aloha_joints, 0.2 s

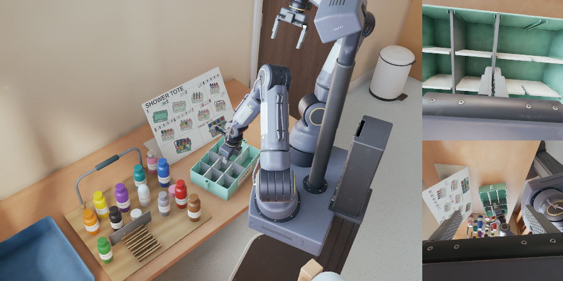R joints -27 -10 -59 81 -4 101 -112, 279 -443 470, 8 38 -92, -98 21 0, 110. L joints -68 70 -31 111 37 14 8, 359 -68 75, 20 -2 -98, -12 -99 0, 3. Torso joints 592. Base. Camera -168 1067 1412, 33 -63 -70, -89 -46 0
[-1.183, 1.213, -0.541, 1.929, 0.650, 0.252, 0.133, 0.03, -0.469, -0.171, -1.034, 1.420, -0.076, 1.759, -1.954, 1.00, 0.592, 0.000, 0.000, 0.000]

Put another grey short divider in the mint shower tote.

[-1.158, 1.236, -0.515, 1.922, 0.654, 0.219, 0.125, 0.00, -0.469, -0.171, -1.034, 1.421, -0.077, 1.759, -1.954, 1.00, 0.592, 0.000, 0.000, 0.000]
